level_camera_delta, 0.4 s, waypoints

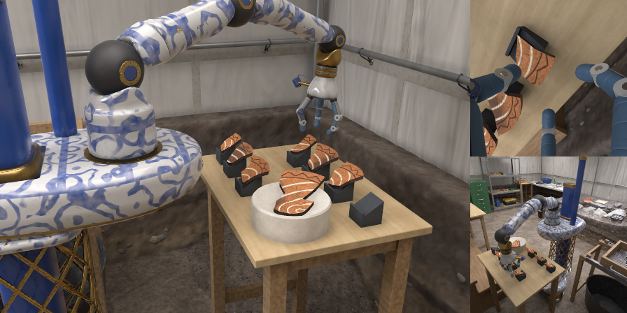R 233 422 1270, -11 99 -4, 94 12 33, 70, tips 0 -43 147, 37 21 147, -37 21 147. Base. Camera 529, 0 37 93, 100 1 0

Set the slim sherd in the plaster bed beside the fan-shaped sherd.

R501502502501500499501t500500500i500500500m499500500 B500500500
